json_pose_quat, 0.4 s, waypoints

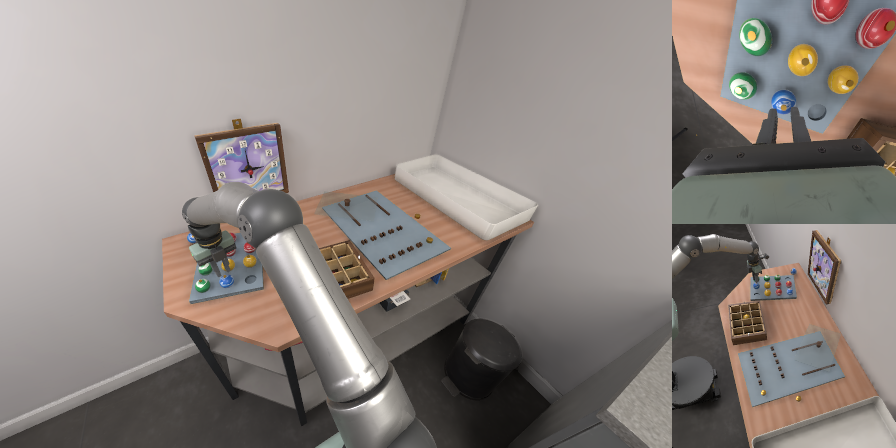R 663 162 83, 0 0 -100, 25 -97 0, 19. Camera 8 109 703, 69 -37 -62, -47 -88 0
{"arm": {"position": [0.663, 0.162, 0.083], "rotation": [0.001, 0.992, 0.126, -0.001], "gripper": 0.019}}

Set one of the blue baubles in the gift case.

{"arm": {"position": [0.663, 0.162, 0.063]}}
